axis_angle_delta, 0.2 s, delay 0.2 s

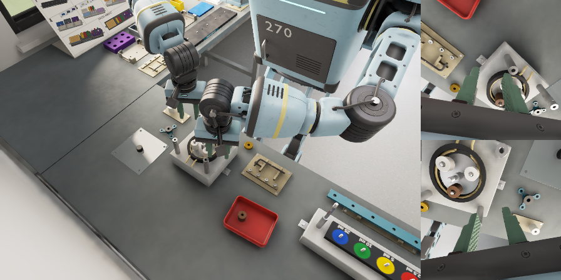R 464 -144 145, 0 0 -100, 51 -86 0, 36. L 527 15 144, 0 0 -100, 47 -88 0, 36. Base. Camera 872 272 781, -46 -38 -80, -60 80 -3

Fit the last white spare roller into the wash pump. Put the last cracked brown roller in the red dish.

right position: -3.2 -7.6 -2.4; rotation: 0.02 0.07 -1.00 3.1
left position: -5.1 -6.8 -0.9; rotation: -0.08 0.11 -0.99 3.1
base: 0.0 0.0 0.0
